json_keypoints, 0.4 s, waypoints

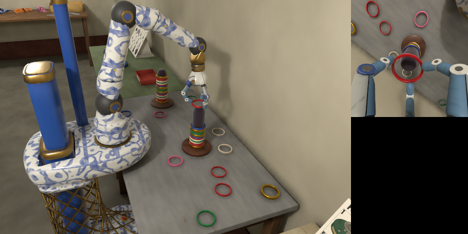R 454 0 255, 3 -13 -99, -19 97 -13, 62, tips 0 -46 149, 29 19 134, -30 19 133. Base. Camera -9 -990 837, 29 80 -52, 95 -33 2
{"arm": {"points": [450.7, 15.1, 374.3, 461.5, -40.2, 260.8, 446.4, 39.3, 249.9], "thumb": [0.0, -45.7, 149.4], "index": [29.4, 19.4, 133.6], "middle": [-30.1, 19.1, 133.1]}, "base": [0.0, 0.0, 0.000]}

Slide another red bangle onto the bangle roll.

{"arm": {"points": [451.8, 12.7, 334.1, 460.4, -34.6, 219.2, 448.0, 30.5, 210.9], "thumb": [0.0, -36.9, 148.2], "index": [24.5, 15.6, 131.6], "middle": [-25.3, 15.3, 131.0]}}
